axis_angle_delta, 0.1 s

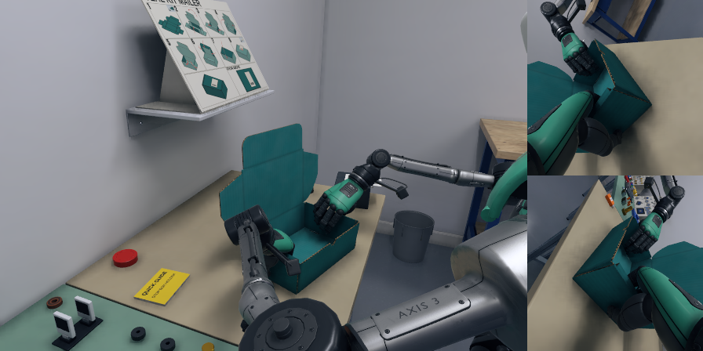R 519 -120 32, 39 11 -91, -5 99 10, 3, tips 14 38 122, 21 56 124, 7 56 122, -13 57 121, -27 57 109. L 511 123 25, 32 -7 -94, 2 100 -6, 14, tips 13 -38 122, 21 -67 124, 4 -67 124, -12 -66 121, -27 -68 109. Base. Camera 66 636 521, 63 -69 -37, -74 -68 1

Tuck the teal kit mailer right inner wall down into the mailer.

right position: 0.0 0.0 -0.9; rotation: 0.18 0.96 -0.22 0.6; gripper: 0.0; thumb: 0.7 2.7 -1.3; index: -0.1 -1.1 -0.5; middle: -0.2 -1.5 -0.9; ring: 0.0 -0.4 -0.1; little: 0.1 -0.1 0.0
left position: 0.2 0.0 0.4; rotation: -0.15 0.98 0.14 0.1; gripper: 0.9; thumb: 0.2 -0.4 -0.1; index: 0.0 0.2 0.0; middle: 0.0 0.0 0.0; little: 0.0 0.1 0.0
base: 0.0 0.0 0.0
